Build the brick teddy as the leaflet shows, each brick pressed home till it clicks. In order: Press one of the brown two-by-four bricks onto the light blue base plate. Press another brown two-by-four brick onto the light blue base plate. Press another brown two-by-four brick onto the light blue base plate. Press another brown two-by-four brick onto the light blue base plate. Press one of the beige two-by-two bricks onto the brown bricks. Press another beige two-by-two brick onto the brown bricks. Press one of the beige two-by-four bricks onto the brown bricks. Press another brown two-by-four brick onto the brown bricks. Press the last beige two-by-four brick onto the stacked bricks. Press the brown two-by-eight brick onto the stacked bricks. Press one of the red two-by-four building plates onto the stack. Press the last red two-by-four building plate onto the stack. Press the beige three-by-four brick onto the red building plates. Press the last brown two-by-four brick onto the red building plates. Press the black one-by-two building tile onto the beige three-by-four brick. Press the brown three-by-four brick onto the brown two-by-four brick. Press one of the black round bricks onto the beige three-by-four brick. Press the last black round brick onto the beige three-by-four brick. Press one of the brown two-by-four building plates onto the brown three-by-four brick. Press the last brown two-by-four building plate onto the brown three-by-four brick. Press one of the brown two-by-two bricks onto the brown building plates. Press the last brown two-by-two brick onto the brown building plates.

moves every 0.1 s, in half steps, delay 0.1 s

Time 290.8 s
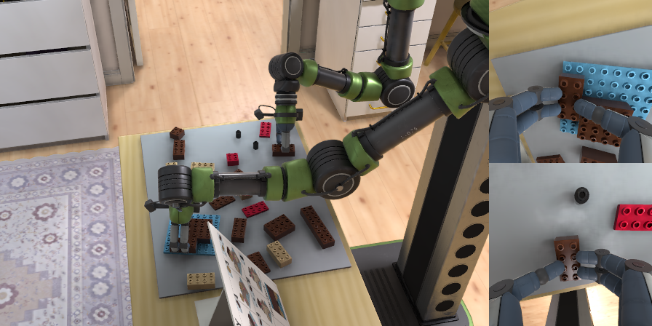C543 R533794580500600500498500600015t500484629i512515631m488515631e612766616 L469793491498599488507512599015t500513625i512481631m488481630e553734493

L503520493530498496500
Rt500509495i500493497m500493497 L504512495515498498500
L503506498503498498500
Rt500510494i500492496m500492496 L504500500497498499500
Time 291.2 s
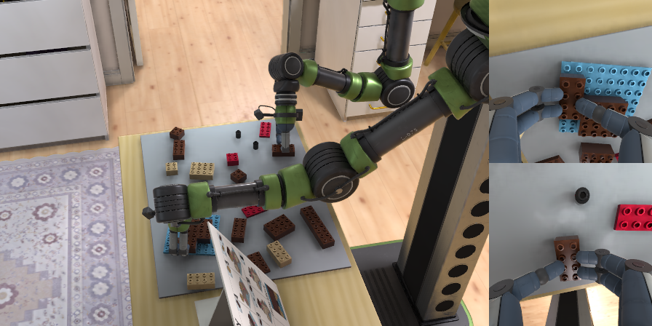C543 R533794579500600500498500600015t500484629i512515631m488515631e612767616 L469793491499600503507497600015t500515627i512483629m488483629e552732490

L504500500
Rt500511494i500491496
L504500500497500499500
Rt500512493i500490495m500491495
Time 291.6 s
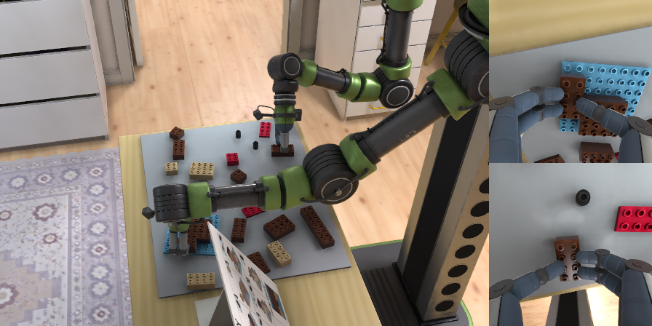C543 R532794579500600500498500600015t500484629i512515630m488515631e612766616 L469793491499600502507498600015t500515628i512483630m488483630e552733490

hold
hold
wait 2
R504502502
hold
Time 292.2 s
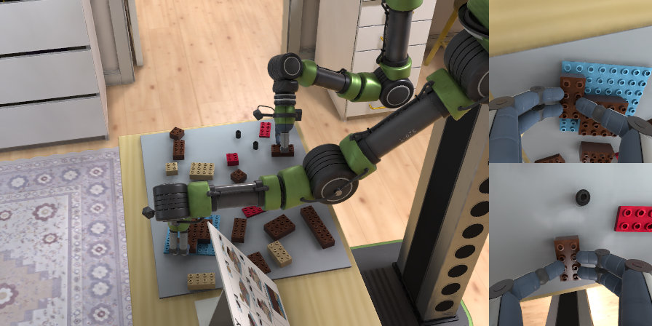C543 R533794579500600500498500600015t500484629i512515630m488515631e612766616 L469793490500600501507499600015t500515628i512483630m488484630e552733490

hold
hold
R503482501500500507500 Lt500491496i500508497m500508497
R503456501498500515500 Lt500497499i500503499m500503499
R496420498495500526500 L503498501t500501500i500499500m500499500
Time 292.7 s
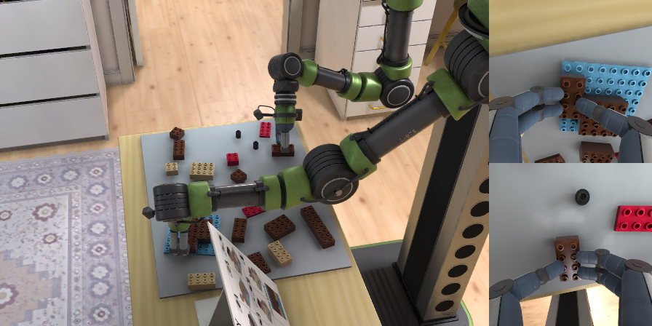C543 R533793579498600499498500600015t500484629i512515630m488515630e613766616 L469793490500600501507499600015t500515628i512483631m488484630e553733490

R489394493492500533500 L503496501t500502500i500498500m500498500
R465382481491498538500 L503480501t500503500i500497500m500497500
R442384470488498538500 L506464506500498500500i500497500
R419398458488498535500 L524450528500492500500t500503500
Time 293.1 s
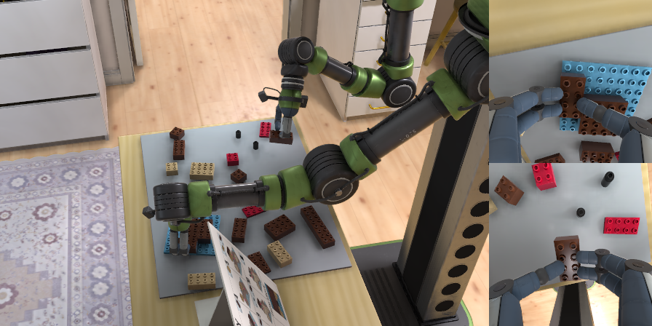C543 R529776578479598495497505600015t500484629i512515630m488515630e611767616 L469791490500600501507499600019t500518628i512481631m488482630e553734490

R402414450490500530500 L546450556500484500500t500503501
R391428444490500522500 L569458582500476500500
R387438440490502518500 L580466597500472500500
R382448436491502512500 L586476604500470500500
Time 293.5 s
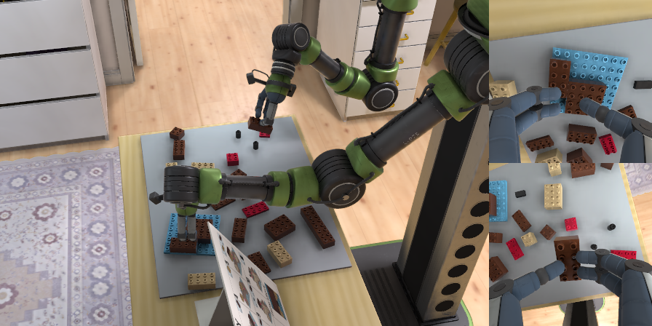C543 R512762569464593489496510599015t500484629i512515630m488515630e593766611 L476784500499600501497499600023t500521629i512480631m488481630e563745496

R378454434492502510500 L589482605499468498500
R376460430494502506500 L590488607499468498500
R377464427494502501500 L589494608499468498500
R381470423495502499500 L588500606500470500500
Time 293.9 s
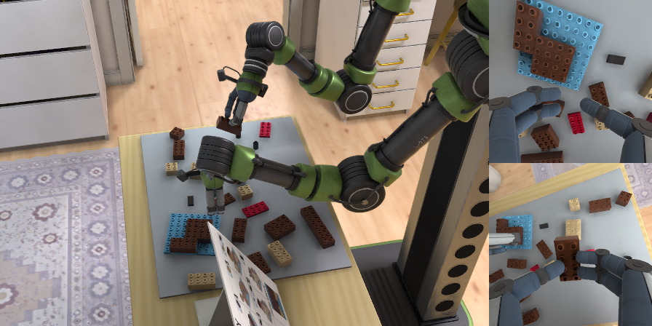C543 R491754558460591486497514599015t500484629i512515630m488515630e573762603 L490781517499600500479500598023t500521629i512480631m488481630e577755504

R382476417495504496500 L584506601502470499500
R389486408496504493500 L572516585502474499500
R399496400497504490500 L558526568502480499500
R430518388495504489500 L538532543500488500500
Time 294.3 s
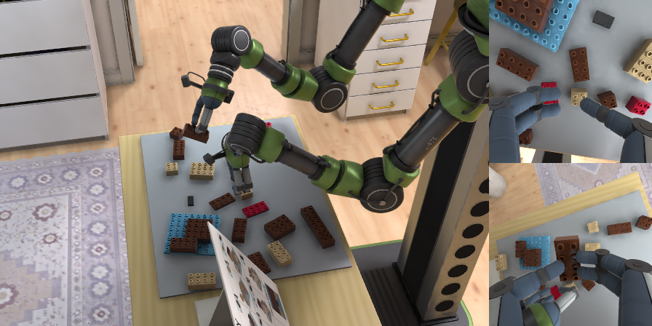C543 R472751543463592485499516599015t500484629i512515630m488515630e555752594 L503782533500600500463500593023t500521629i512480631m488481630e590761509

R464542382496504486500 L520534521
R502572391498504485500 L509524506
R526598412503502482500
R536620436508500479500
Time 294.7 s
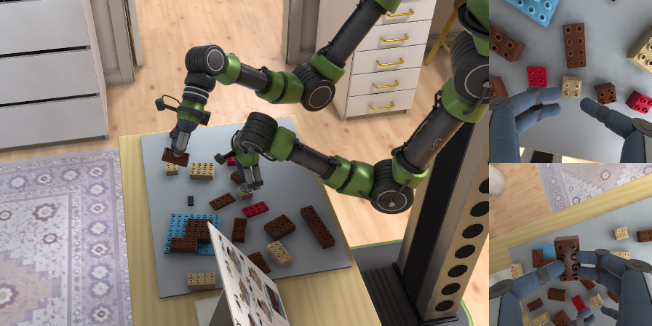C543 R465758525470594484503517598015t500484629i512515630m488515630e552747586 L507787537500600499460500592023t500521629i512480631m488481630e594762510

R531630458514500473500
R519624477516500469500
R509608488519500465500
R504584495516500469500
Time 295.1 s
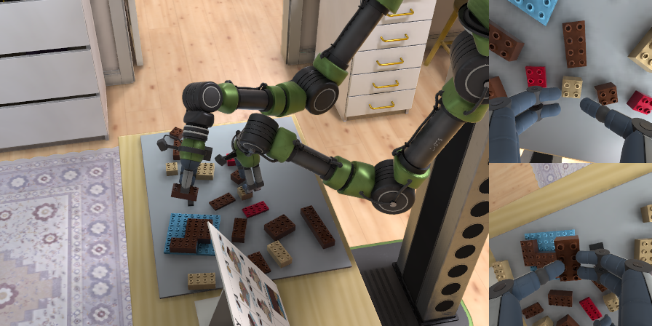C543 R470779518486599492505509599015t500484629i512515630m488515630e550745583 L507787537500600500460500592023t500521629i512480631m488481630e594762510

R501558497513500476500
R503532501510500485500
hold
R504504502
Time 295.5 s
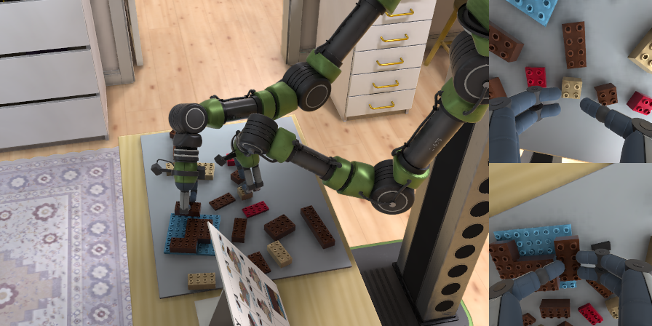C543 R470789517500600500506500600015t500484629i512515630m488515630e546740580 L507787537500600500460500592023t500521629i512480631m488481630e594762510

hold
hold
hold
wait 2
R500496500
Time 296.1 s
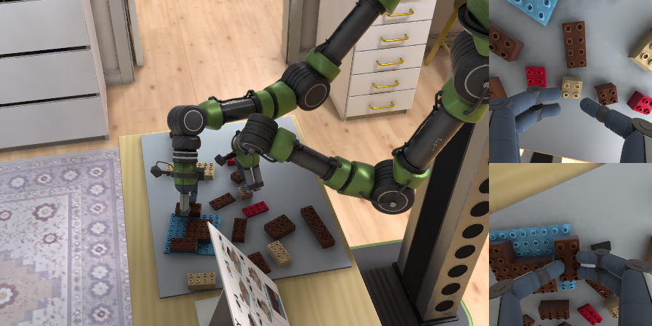C543 R470789517500600500506500600015t500484629i512515630m488515630e546740580 L507787537500600500460500592023t500521629i512480631m488481630e594762510

hold
hold
hold
R503500493498500501500
R504502488
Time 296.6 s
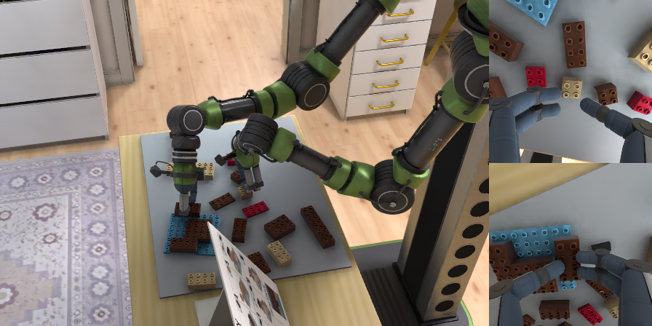C543 R470789517500600500506500600015t500484629i512515630m488515630e545740580 L507787537500600500460500592023t500521629i512480631m488481630e594762510

R503502486
R504502491499500503500
R502502496
R503506498
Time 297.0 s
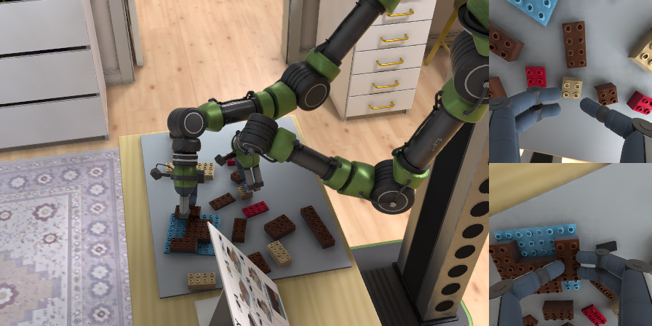C543 R470790515499600500506500600015t500484629i512515630m488515630e546740579 L507787537500600500460500592023t500521629i512480631m488481630e594762510

R503506501
R503506501
R503508501
R501512502
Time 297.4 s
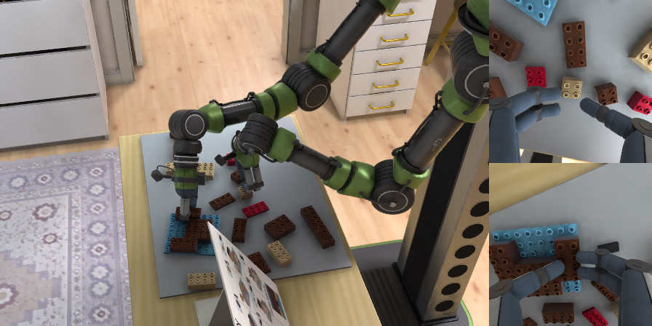C543 R470791515499600500506501600015t500484629i512515630m488515630e546740579 L507787537500600500460500592023t500521629i512480631m488481630e594762510

R503516501503500501500
R503518501506500499500
L500500500
R501518502
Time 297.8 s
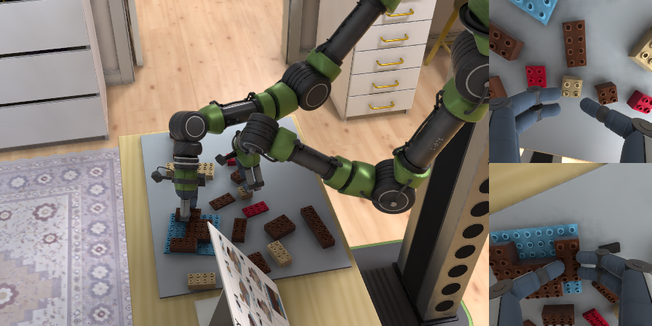C543 R470792515498600501505499600015t500484629i512516630m488516630e545739578 L507787537500600500460500592023t500521629i512480631m488481630e594762510

hold
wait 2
R503520505500500500500
R504524507499498498500
R504526507
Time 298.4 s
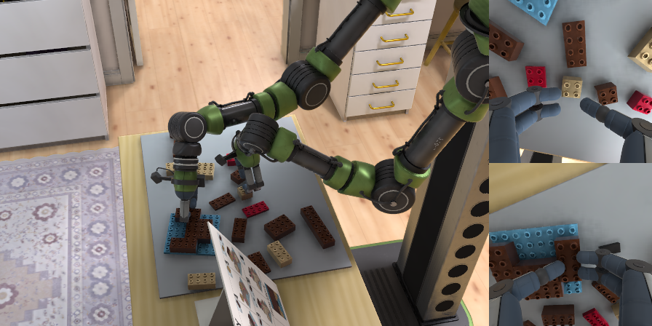C543 R470792515498600501505499600015t500484628i512516630m488516630e545739578 L507787537500600500460500592023t500521629i512480631m488481630e594762510

R503526505502500499500
hold
R503524505
R503524505503500498500
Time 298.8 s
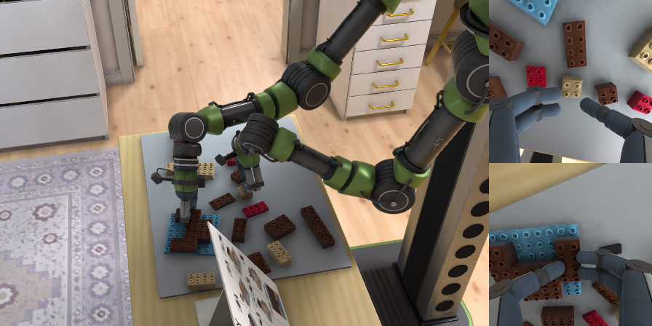C543 R470792515498600501505499600015t500484628i512516630m488516629e545739578 L507787537500600500460500592023t500521629i512480631m488481630e594762510

hold
hold
hold
L497514499
L496528498
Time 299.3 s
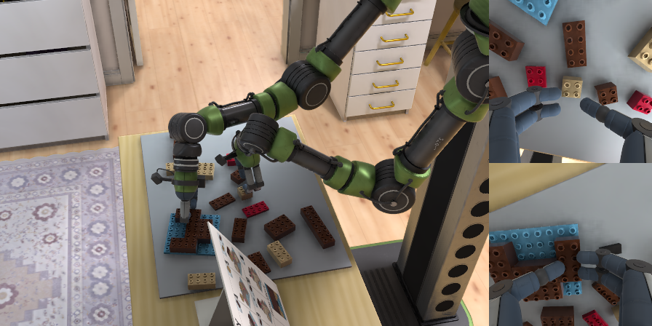C543 R470793515499600501505499600015t500484628i512516630m488516630e545738578 L507787537500600500460500592023t500521629i512480631m488481630e594762510

L496536498502498499500
L496534498
L497524499
L497514499500500500500
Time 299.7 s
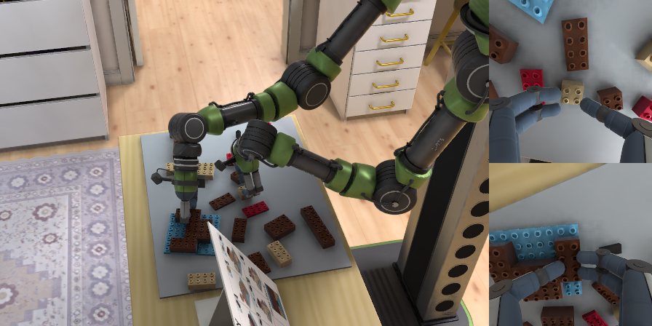C543 R470793515499600501505499600015t500484628i512516630m488516630e545738578 L506793537500600500459500591023t500521629i512480631m488481630e595763509

L498506501
hold
hold
Lt500495500i500505500m500505500
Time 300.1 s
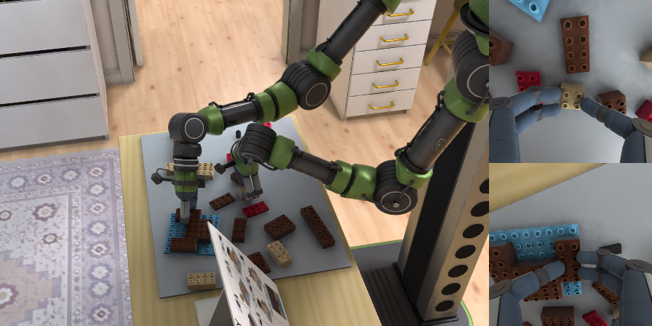C543 R470793515499600501505499600015t500484628i512516630m488516630e545738578 L506794537500600500459500591023t500521629i512480631m488481630e595763509

hold
Lt500495500i500505500m500505500
Lt500499500i500500499m500501500
L500502500t500495497i500503498m500504498
Lt500490493i500507496m500507496
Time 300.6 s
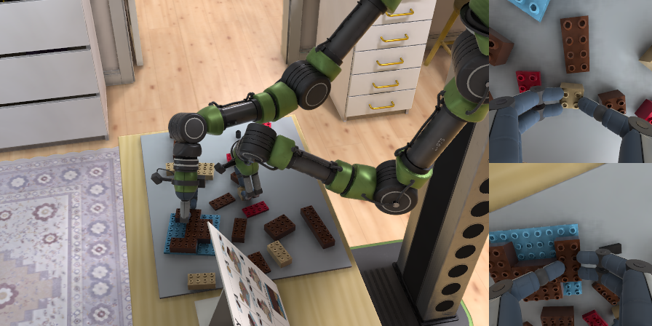C543 R470793515499600501505499600015t500484628i512516630m488516630e545738578 L506794537500600500459500591018t500518630i512483630m488483631e595763509

Lt500487492i500509496m500510495
Lt500487492
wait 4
Rt500506497i500495498m500495498
R503522505t500500501i500499500m500499500
R503520505t500498500i500501500m500501500
R503514505500500500500t500497501i500502501m500502501 L500498500
R504498507495500508500i500502501m500502501 L500482500501500506500
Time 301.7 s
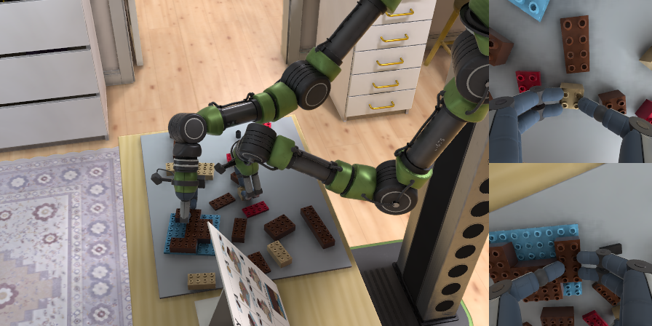C543 R470793515499600501505499600016t500484626i512516629m488516629e545739578 L506794537500600500460500591018t500518630i512483630m488483631e595763509

R505476511490500518500 L501462497499504517500
R501448529484504528500i500503501m500503501 L493450488482526536500
R495426554481510535500t500499501 L487450478461550556500
R487430587482516532500t500499501 L478460467442572566500
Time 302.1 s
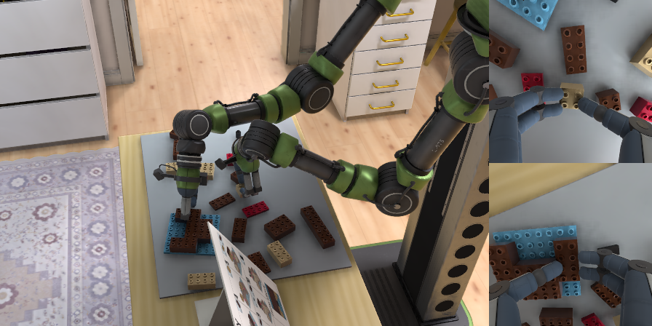C543 R470789517488599495505506600020t500481628i512519630m488518630e552747584 L505789535488599496466500594018t500518630i512483630m488483631e599764509

R477446612487520524500 L469470460428584567500
R468466629490522518500t500499501m500501501 L463478455420592560500
R462478630499520517500t500499501 L459482452414594552500
R469488615520496533500t500499501 L457484449411596542500
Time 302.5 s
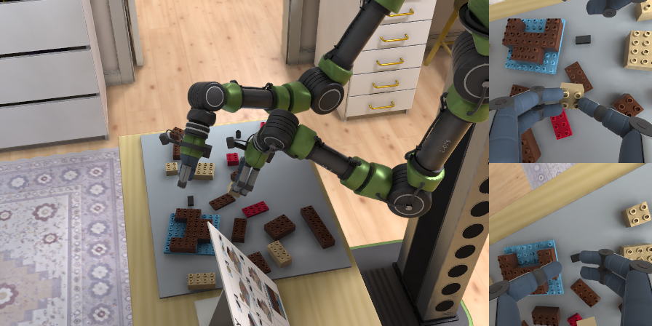C543 R465780535474596489515515598022t500480629i512519630m488519630e558754594 L499783528446580475507534594018t500518630i512483630m488483631e606765509

R476494592544470550500 L459484448409596534500
R487498564566444563500t500499500 L457486444406596526500
R494502544579430565500 L456488443404598519500
R496504528586420560500 L453488442403598510500
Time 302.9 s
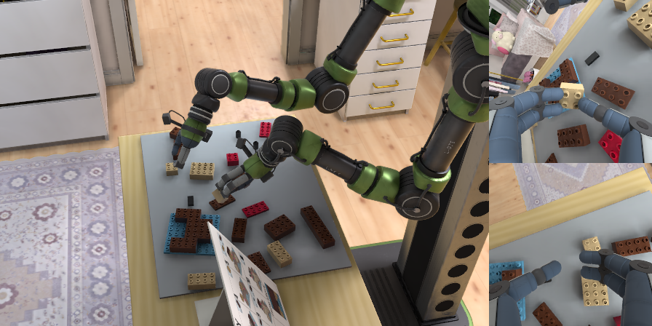C543 R460779550448585504496493600023t500479629i512519630m488520631e565758598 L490780519418554478538578550018t500518630i512483630m488483631e609766508

R497504523587416555500 L451488443402598501500
R497506518589412547500 L450488441402596489500
R499506517589410542500 L450488441403594479500
R499504514591408534500 L450488441404594469500
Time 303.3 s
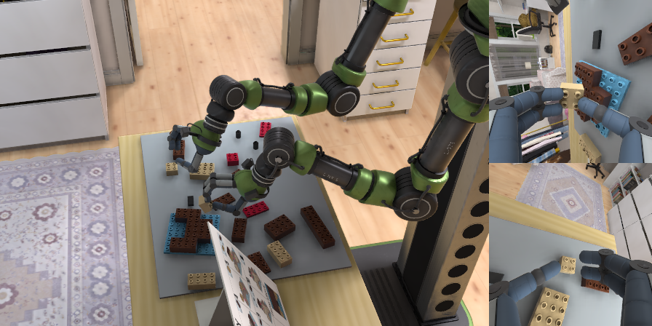C543 R459779555421560509463441572024t500479629i512519630m488520631e572761599 L482778509412547500546586477018t500518630i512483630m488483631e603765507

R499504514590408530500 L449490442408594460500
R498504513592406521500 L450492444412592448500
R497506514591406515500 L448492445418588438500
R496504512593404507500 L449496451425584426500
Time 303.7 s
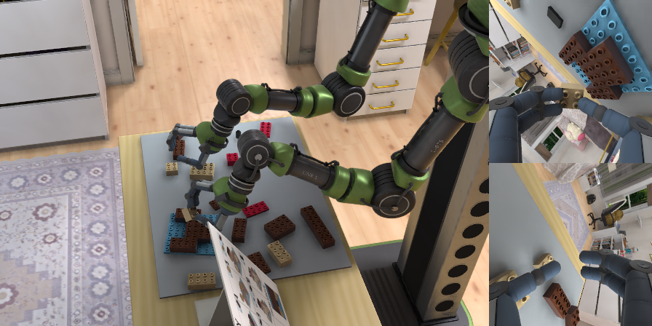C543 R458779557412546490453412508024t500479629i512519630m488520631e574762600 L473777500430570513532548418018t500518630i512483630m488483631e585759506

R496504512592404498500 L453500456434578418500
R495504510592404489500 L462512464450564418500
R495504510591406480500 L473522474465548423500
R494502509589408469500 L485532486479530438500
